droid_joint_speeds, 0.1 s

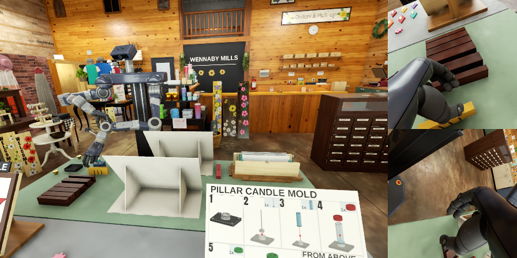R joints 72 81 -95 124 118 -72 -100, 273 -131 1082, 22 27 -94, -76 65 0, 38, tips 15 20 125, 24 73 126, 6 73 125, -10 40 66, -21 39 59. L joints 6 46 -74 76 13 -63 83, 535 -99 936, 3 -34 -94, -100 -9 0, 28, tips 15 -25 125, 24 -68 126, 6 -69 125, -10 -40 66, -21 -39 60. Torso joints 698. Base. Camera 1426 675 1446, -94 -13 -30, -13 99 -3

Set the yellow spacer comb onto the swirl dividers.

[-0.01, 0.00, 0.00, 0.01, 0.00, 0.01, 0.02, 0.60, 0.000, 0.000, 0.000, 0.000, 0.000, 0.000, 0.000, 0.000, 0.000, 0.000, 0.000, 0.000, 0.000, 0.000, 0.000, 0.44, -0.21, -0.13, 0.38, -0.09, -0.05, -0.15, 0.71, 0.000, 0.000, 0.000, 0.000, 0.000, 0.000, 0.000, 0.000, 0.000, 0.000, 0.000, 0.000, 0.000, 0.000, 0.000, 0.000, 0.000, 0.000, 0.00]
